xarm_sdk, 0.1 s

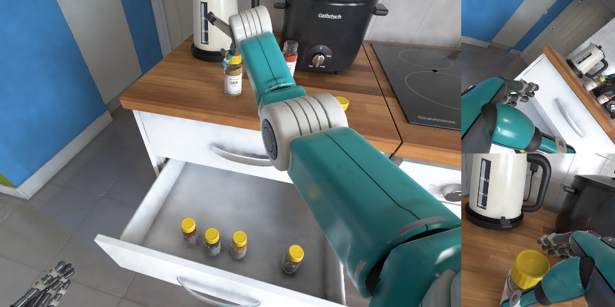R 571 -310 480, 61 15 -78, 44 -88 17, 63, tips 10 -8 81, 14 70 82, 3 70 83, -8 70 80, -19 69 68. L 279 99 377, 17 -98 13, -97 -14 21, 63, tips 10 8 81, 14 -69 82, 3 -70 83, -8 -70 80, -19 -69 68. Head -30 45. Camera 117 -40 687, 61 -35 -71, -50 -87 0
right.set_servo_cartesian([571.4, -309.6, 479.5, 167.5, -36.9, 34.1])
right.set_gripper_position(850)
right.move_thumb(9.9, -7.7, 81.3)
right.move_index(13.9, 69.5, 82.1)
right.move_middle(2.6, 69.9, 82.7)
right.move_ring(-8.2, 70.2, 80.2)
right.move_little(-18.5, 68.7, 67.6)
left.set_servo_cartesian([279.4, 99.2, 376.9, 58.4, -75.7, 40.5])
left.set_gripper_position(850)
left.move_thumb(9.9, 7.6, 81.4)
left.move_index(13.9, -69.4, 82.1)
left.move_middle(2.6, -69.7, 82.7)
left.move_ring(-8.3, -70.2, 80.2)
left.move_little(-18.6, -68.6, 67.6)
head.move(-30.0, 45.0)

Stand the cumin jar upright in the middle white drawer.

right.set_servo_cartesian([571.1, -309.8, 479.7, 167.6, -36.8, 34.1])
right.set_gripper_position(759)
right.move_thumb(9.9, 0.8, 82.3)
right.move_index(13.9, 61.5, 83.1)
right.move_middle(2.6, 60.9, 82.7)
right.move_ring(-8.2, 61.2, 80.3)
right.move_little(-18.5, 62.2, 70.6)
